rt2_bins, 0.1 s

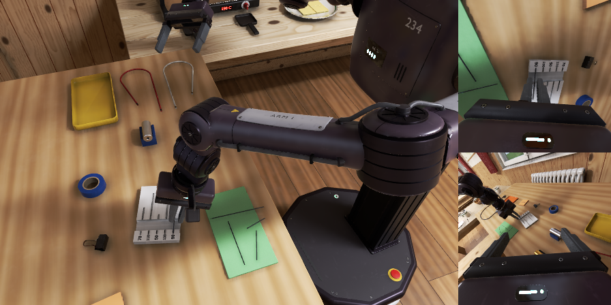R 494 -327 231, 59 68 -43, 63 -73 -27, 110. L 623 26 43, 27 -9 -96, 90 -33 28, 9. Camera 669 459 709, -25 -63 -74, -93 38 -1

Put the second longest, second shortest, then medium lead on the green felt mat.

0 128 128 128 128 128 128 0 128 128 128 128 129 128 233
